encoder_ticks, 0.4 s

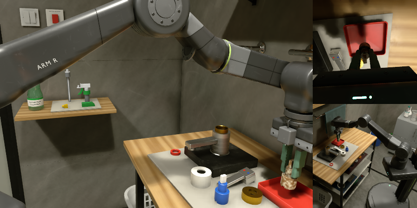R joints 40 77 27 0 76 -2, 591 -528 94, 0 0 -100, -61 -79 0, 20. Torso joints 488. Camera -60 -506 410, 85 46 -26, 48 -88 1
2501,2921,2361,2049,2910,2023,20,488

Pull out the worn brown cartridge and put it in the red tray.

2507,2957,2349,2047,2884,2017,0,488
